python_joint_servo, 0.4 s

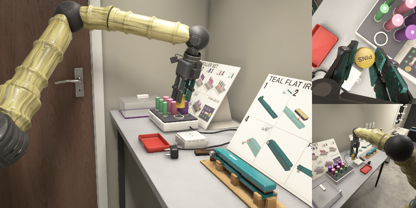R joints 133 1 -83 99 58 -92 38, 503 -692 1015, 20 23 -95, 75 -66 0, 34. Torso joints 410. Camera -579 -791 1240, 96 18 -23, 18 -98 1
arm.servo_j([2.325, 0.022, -1.451, 1.723, 1.021, -1.612, 0.666])
arm.gripper.move(0.034)
torso.move(0.410)

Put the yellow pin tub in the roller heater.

arm.servo_j([2.256, -0.033, -1.456, 1.699, 1.159, -1.593, 0.993])
arm.gripper.move(0.000)
